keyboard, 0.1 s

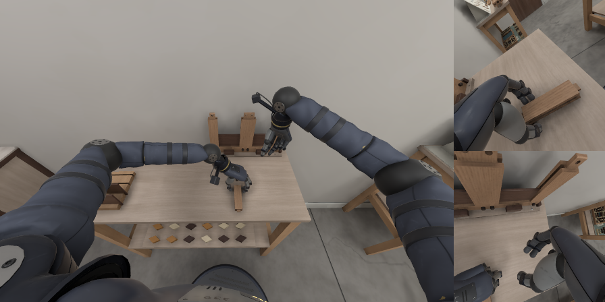R 152 435 400, -33 88 -34, 62 47 63, 34, tips 15 23 124, 23 72 125, 6 71 126, -10 40 66, -21 39 60. L 46 599 333, 0 99 -10, -100 0 -1, 43, tips 15 -18 124, 24 -76 125, 6 -75 125, -10 -40 66, -21 -39 59. Base. Head 12 47. Camera 617, 0 73 68, 100 0 0

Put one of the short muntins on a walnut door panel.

L> x6 thumb 0 -5 0 index 0 4 0 middle 0 4 0
